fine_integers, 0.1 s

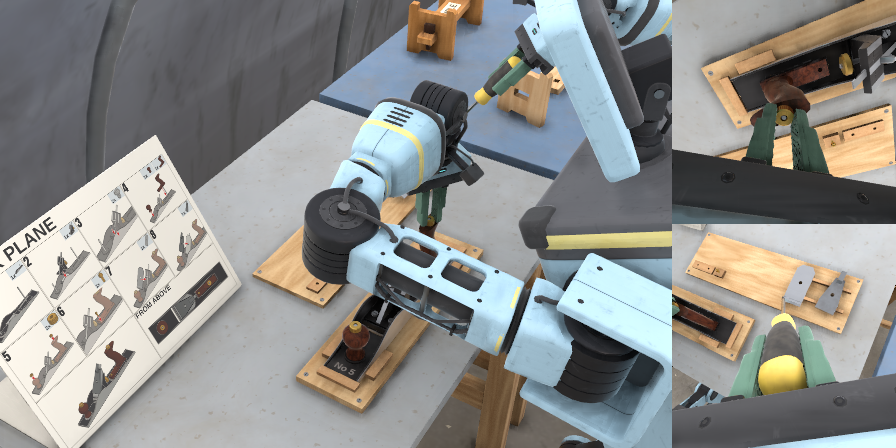R 421 -296 263, 53 38 -76, 57 -82 -1, 29. L 411 -27 144, 0 0 -100, 55 83 0, 16. Base. Camera -51 990 1025, 42 -65 -63, -84 -54 0
42056,-29594,26311,-26358,-8287,-9648,2908,41054,-2711,14359,-9064,-30055,64,1605,0,0,0

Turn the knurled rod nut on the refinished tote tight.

42060,-29615,26328,-26350,-8285,-9661,0,41075,-2760,14463,-9084,-30118,154,2605,-4,-16,0
